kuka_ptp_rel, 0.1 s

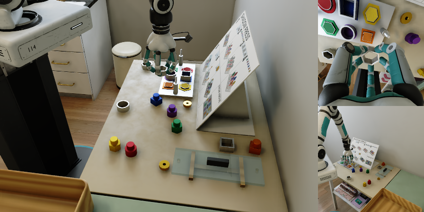R joints -41 34 119 0 26 151, 395 296 883, 0 0 -100, -34 -94 0, 42, tips 0 -28 146, 27 -9 146, 18 24 147, -17 23 146, -27 -9 146. Torso joints 745. Base. Camera 834 -488 1418, -39 68 -62, 87 49 -1

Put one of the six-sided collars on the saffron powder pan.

PTP_REL {A1 0.37, A2 1.51, A3 -4.04, A4 -0.05, A5 2.67, A6 -1.25}
GRIP(27.2)
